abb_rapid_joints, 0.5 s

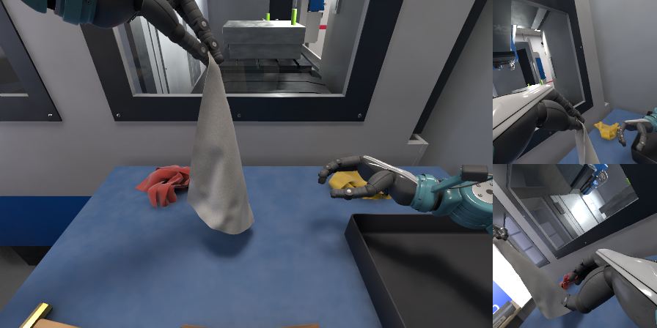R joints 51 62 -41 106 138 -34 13, 528 -157 191, -20 97 -17, 98 21 5, 30, tips 15 24 124, 21 69 125, 4 70 125. L joints 121 45 -72 103 97 -50 50, 538 48 404, 5 -65 -76, -85 37 -36, 0, tips 12 -46 125, 21 -50 126, 4 -52 126. Torso joints 199. Base. Head 0 36. Camera 204 0 468, 81 0 -58, 0 -100 0
T_ROB_R: MoveAbsJ [51.4,61.7,-41.2,105.6,138.1,-34.0,12.9], vmax, fine, tool0;
T_ROB_R: g_MoveTo 30.2;
T_ROB_R: Set_thumb [15.0,24.3,124.1];
T_ROB_R: Set_index [21.5,69.3,125.2];
T_ROB_R: Set_middle [4.4,69.7,125.2];
T_ROB_L: MoveAbsJ [120.9,44.9,-71.9,103.2,96.7,-50.3,49.6], vmax, fine, tool0;
T_ROB_L: g_MoveTo 0.0;
T_ROB_L: Set_thumb [12.0,-45.7,124.6];
T_ROB_L: Set_index [21.3,-50.3,125.6];
T_ROB_L: Set_middle [4.4,-52.3,125.8];
Set_torso [198.9];
Set_base [0.0,0.0,0.0];
Set_head [-0.1,35.6];

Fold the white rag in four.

T_ROB_R: MoveAbsJ [48.5,62.7,-39.5,107.0,140.1,-34.4,11.4], vmax, fine, tool0;
T_ROB_R: Set_thumb [15.0,24.4,124.1];
T_ROB_R: Set_index [21.5,69.2,125.2];
T_ROB_R: Set_middle [4.0,70.6,125.0];
T_ROB_L: MoveAbsJ [114.0,41.3,-63.3,93.9,115.8,-58.0,19.0], vmax, fine, tool0;
T_ROB_L: Set_thumb [19.0,-77.7,109.0];
T_ROB_L: Set_index [18.0,-28.6,115.1];
T_ROB_L: Set_middle [4.9,-40.9,119.8];
Set_base [-0.1,0.0,0.0];
